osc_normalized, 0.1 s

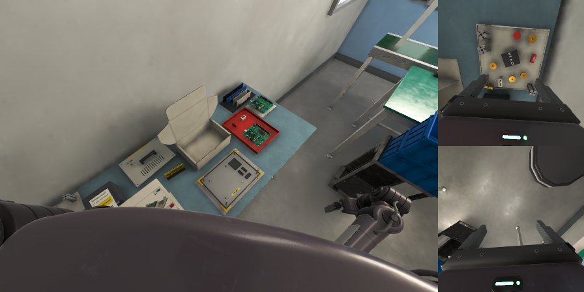R 317 -467 49, 0 0 -100, 0 100 0, 110. L 69 669 127, 0 0 -100, 61 79 0, 107. Base. Head 10 58. Camera 119 14 741, 52 9 -85, 17 -99 0

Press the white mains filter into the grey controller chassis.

[0.000, 0.000, 0.000, 0.000, 0.000, 0.000, -1.00, 0.010, -0.022, -0.017, -0.001, 0.001, 0.007, -0.31, 0.000, 0.000, 0.000, 0.000, 0.000]
